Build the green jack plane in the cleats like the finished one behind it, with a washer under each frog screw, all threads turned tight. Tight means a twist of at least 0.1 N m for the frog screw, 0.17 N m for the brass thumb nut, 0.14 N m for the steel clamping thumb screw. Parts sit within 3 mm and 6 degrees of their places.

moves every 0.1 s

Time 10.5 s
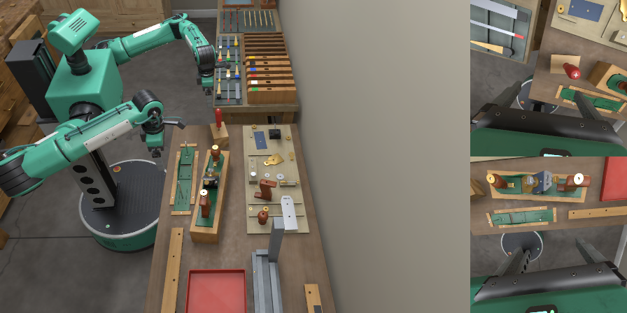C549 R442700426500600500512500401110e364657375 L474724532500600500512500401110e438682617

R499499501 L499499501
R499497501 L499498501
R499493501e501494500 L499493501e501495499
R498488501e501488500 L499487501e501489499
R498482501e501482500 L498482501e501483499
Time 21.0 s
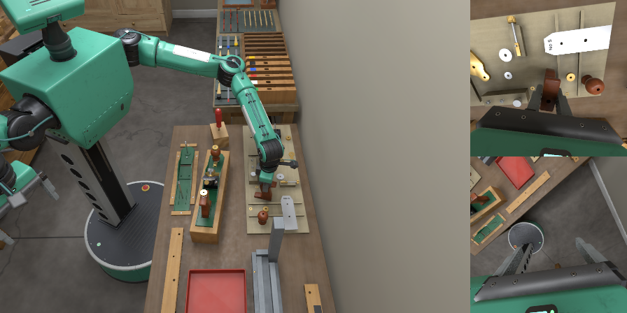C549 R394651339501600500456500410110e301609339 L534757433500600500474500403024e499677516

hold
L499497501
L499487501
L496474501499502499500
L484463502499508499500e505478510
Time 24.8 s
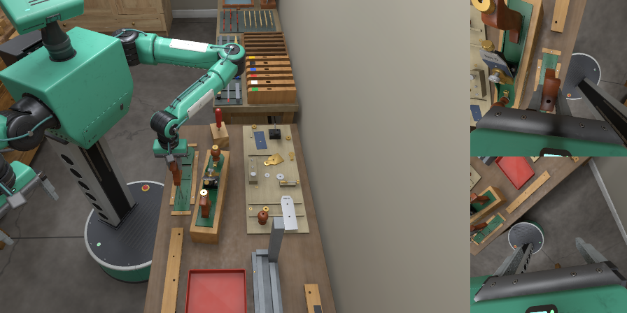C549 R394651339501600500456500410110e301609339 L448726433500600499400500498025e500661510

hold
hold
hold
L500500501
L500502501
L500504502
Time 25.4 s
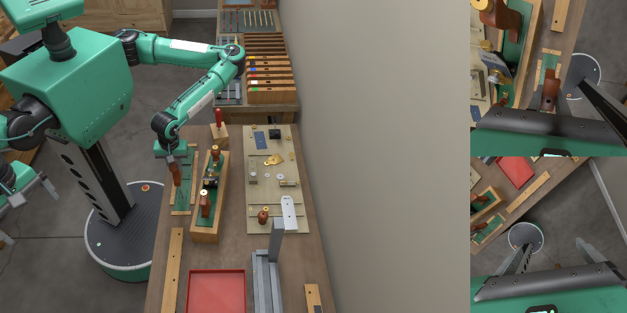C549 R394651339501600500456500410110e301609339 L448727433500600499400500498025e500662510

L500504502
L499503501
L499503501
hold
hold
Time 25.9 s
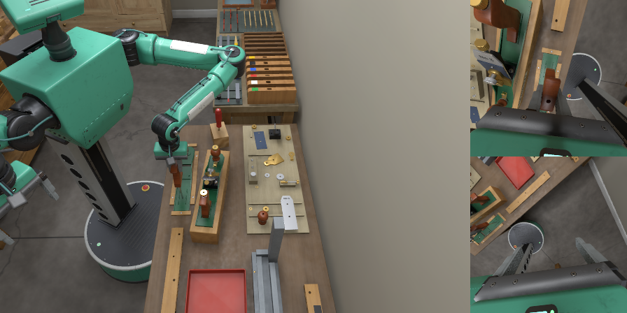C549 R394651339500600500456500410110e301609339 L448729433500600499400500498025e500663510

hold
L500509501
L500520501
L499527501
L499528501
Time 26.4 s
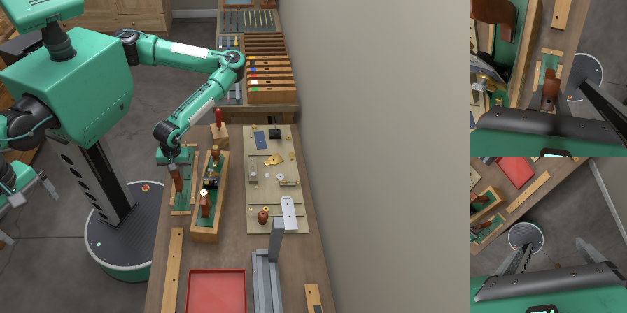C549 R394651339501600500456500410110e301609339 L448738433500600499400500498025e500668510

L500528501
L500528501
L500529501e497515498
L499527501e497513497
L500522501
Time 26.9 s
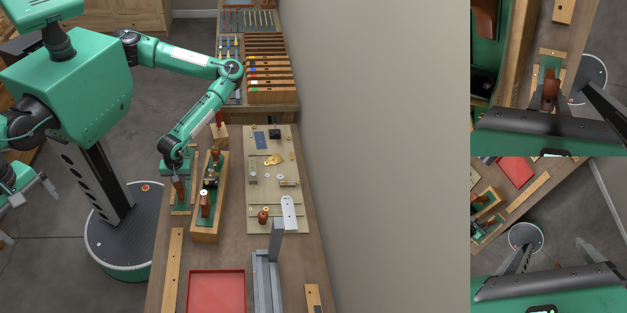C549 R394651339501600500456500410110e301609339 L448754433500600499400500498025e498677509

L500516501
L500509502
L499505501
L500502501
hold
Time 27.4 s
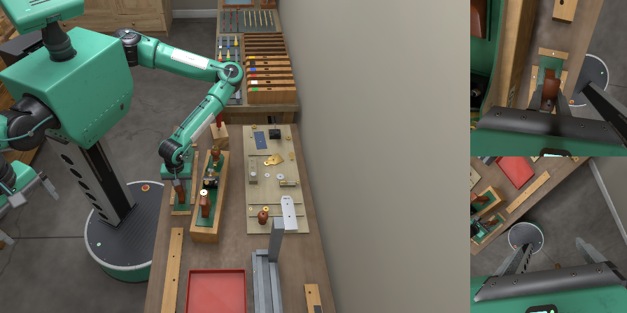C549 R394651339500600500456500410110e301609339 L449758433500600499400500498025e497680509

hold
hold
L499500501
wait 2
L500501501500500500510
L500501501500500500507
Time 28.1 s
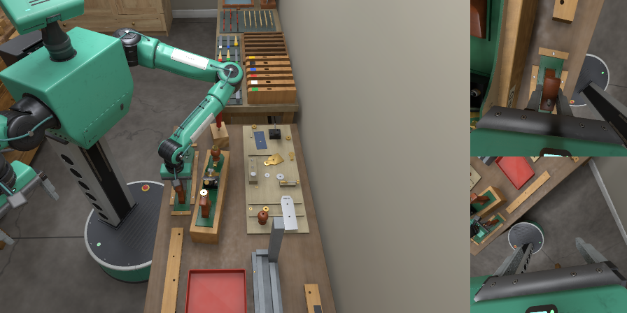C549 R394651339501600500456500410110e301609339 L449758433500600500400500498035e497680508

hold
hold
L499492502
L499480502
L500466501
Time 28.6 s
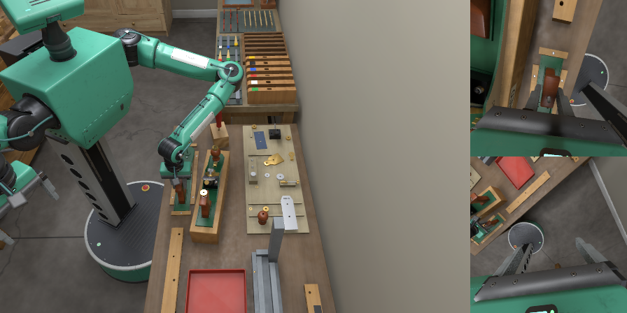C549 R394651339500600500456500410110e301609339 L449755433500600500400500498032e498678509

L500453502e506471502
L504446503
L510443505
L519451508500500500503
L530464511
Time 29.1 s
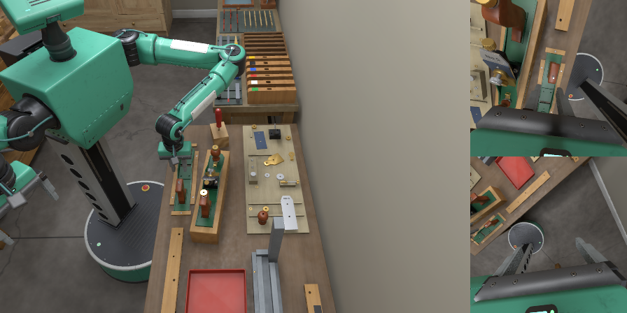C549 R394651339501600500456500410110e301609339 L453728435501600499400501498035e501662514

L541479514
L550492517
L552504518e500498535
L551513517e499503531
L550519516e498508525
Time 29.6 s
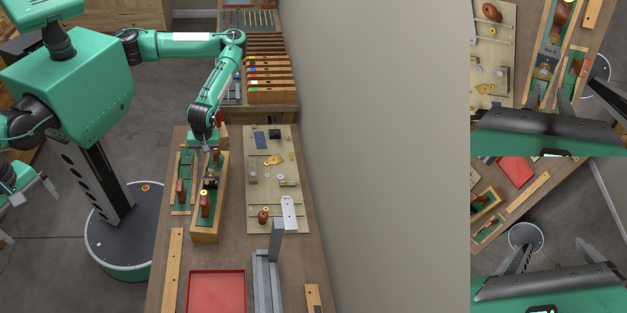C549 R394651339501600500456500410110e301609339 L479725443500600499400500498035e502659533

L548524516e497512521
Re502498500 L548527517e497511518
L548529517e498510513
L548528516
L548526515
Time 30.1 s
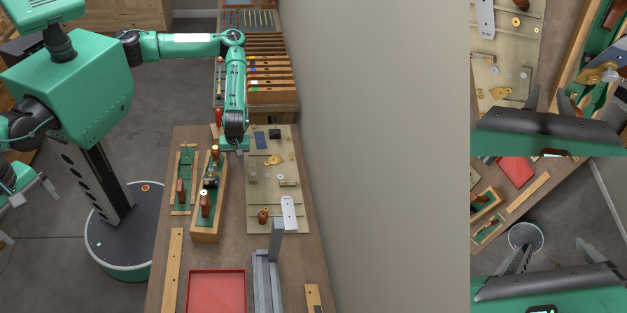C549 R394651339501600500456500410110e301610339 L506740451500600500400500498035e500665542

L548528516
L547528517500501500500
L547528516
L547528515500500499500e499511492
L539529513
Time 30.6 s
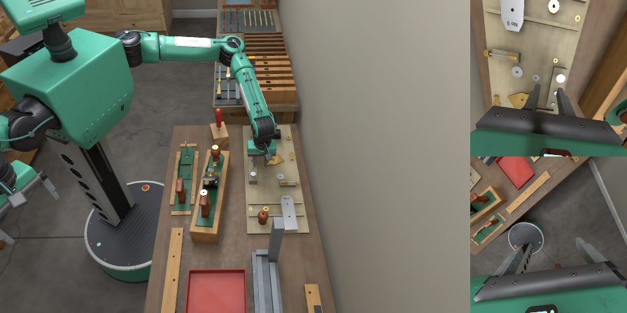C549 R394651339500600500456500410110e301609339 L532756460499600500400499499035e499672542

L524531508
L509529503
L502521501
L500512500
L499505500
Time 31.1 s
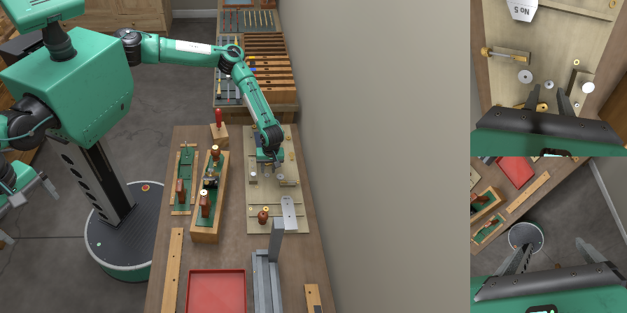C549 R394651339501600500456500410110e301609339 L539769462500600500400500499035e498679539

hold
hold
hold
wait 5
L499506502
L499512502
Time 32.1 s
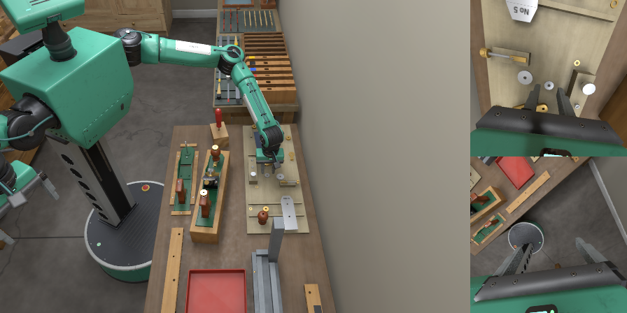C549 R394651339500600500456500410110e301609339 L539770462500600500400500498035e498680538

L498513501500500501500
L499510501
L499506501
L499503501
hold
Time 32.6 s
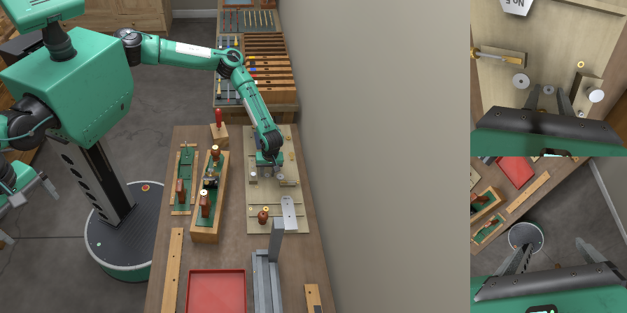C549 R394651339500600500456500410110e301609339 L539775462499600500400499498035e498683537

hold
hold
hold
L500499500500500500479
hold
L499499501
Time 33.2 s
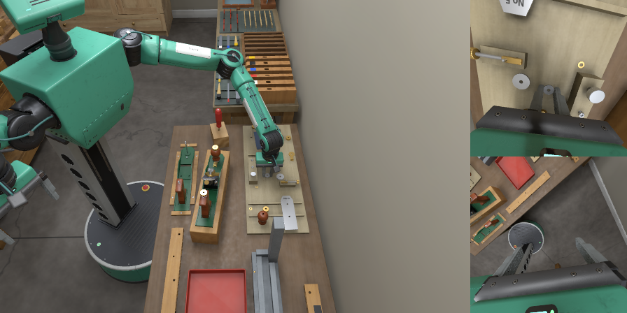C549 R394651339500600500456500410110e301609339 L539775462499600500400499498021e498683537

hold
L499498501
L500487501500500500504e502492500
L499474500e503485504
L492463498e503481508
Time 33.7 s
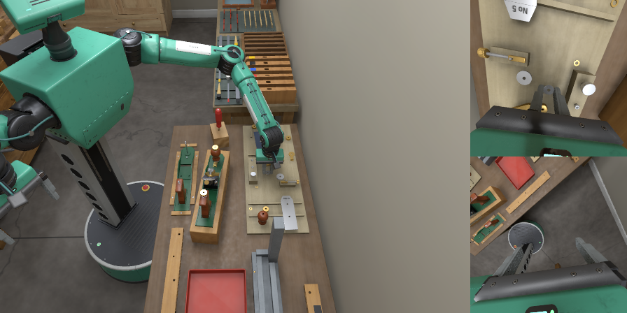C549 R394651339500600500456500410110e301609339 L538768462500600500400500498021e498679538

L482457496e503479510
L471456492e502480510
L463459489e502482506
L460461487500500500500e502482503
L459460487
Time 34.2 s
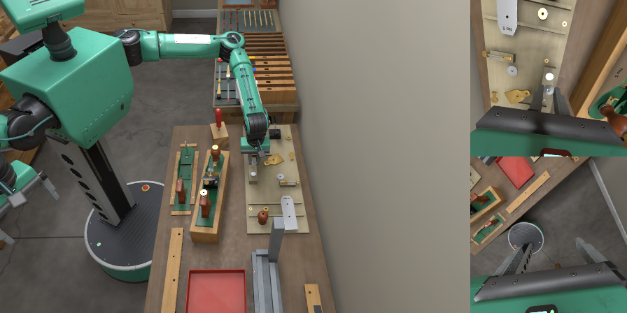C549 R394651339500600500456500410110e301609339 L521745456500600500400500498021e500668544

L458460487
L458461487
L457464487
L456468486e503484487
L453477485
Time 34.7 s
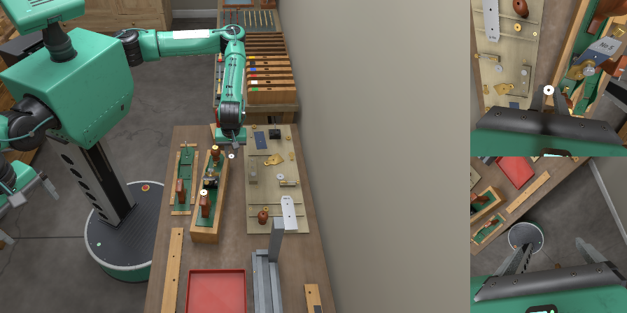C549 R394651339500600500456500410110e301609339 L498727448500600500400500498021e501659541

L450485484
L447492483
L446498483
L446504483
L448510484
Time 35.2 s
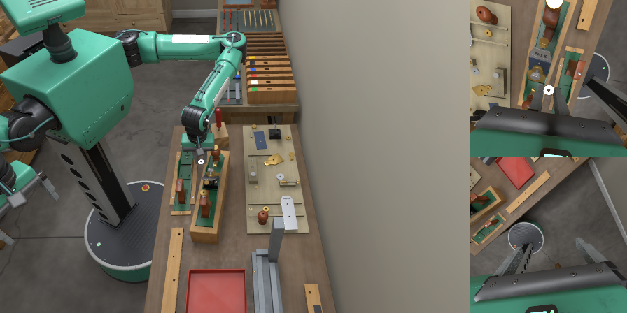C549 R394651339500600500456500410110e301609339 L469725438500600500400500498021e502659526

L451519485
L456526487
L462528489e495518469
L470526491e494517474
L483521496e496514486
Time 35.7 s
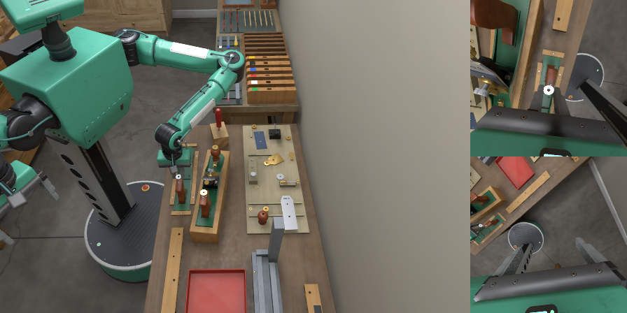C549 R394651339500600500456500410110e301609339 L449739432500600500400500498021e500668509

L493515500e498510495
L498507501
hold
L500499501
hold
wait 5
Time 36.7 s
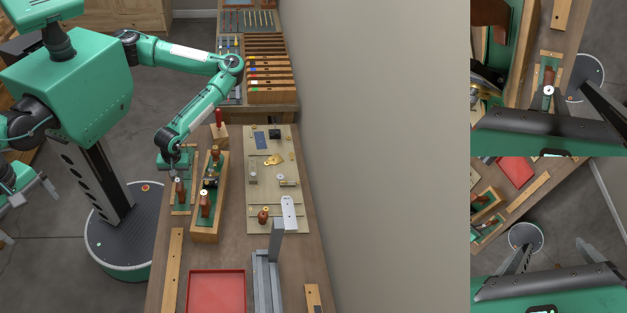C549 R394651339501600500456500410110e301609339 L448742431500600500400500498021e499670507

L500502505499500500500
L500504509498500499500
L500506508
L500507504
hold
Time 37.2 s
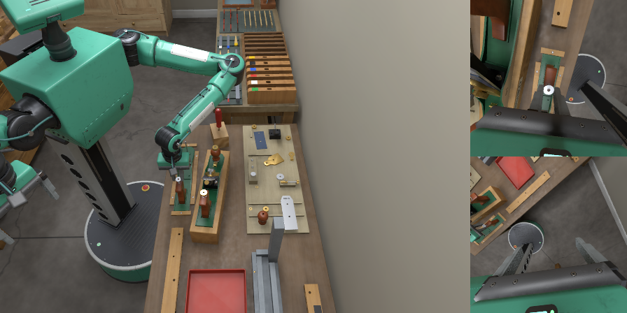C549 R394651339501600500456500410110e301609339 L449745434501600498400501498021e499672510

L499501501
hold
hold
L499501501
L499503501
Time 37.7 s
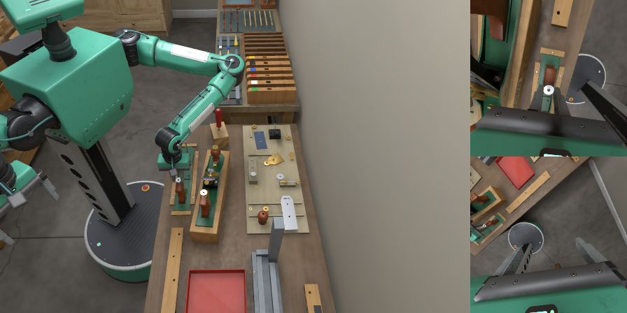C549 R394651339501600500456500410110e301609339 L448746434501600498400501498021e499672510

L499504501
L500504501
hold
hold
hold
L500501502
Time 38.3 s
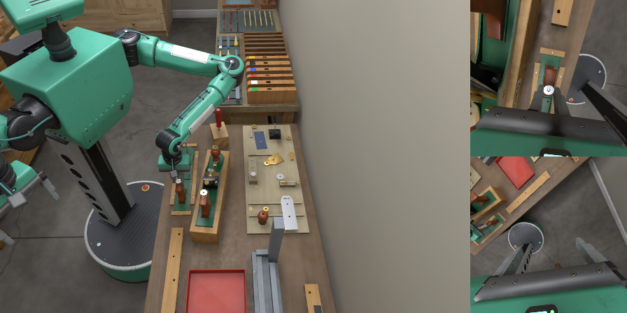C549 R394651339500600500456500410110e301609339 L448747434501600498400501498021e499673510

L500503501
L500504501
L499503502
L499502502
hold
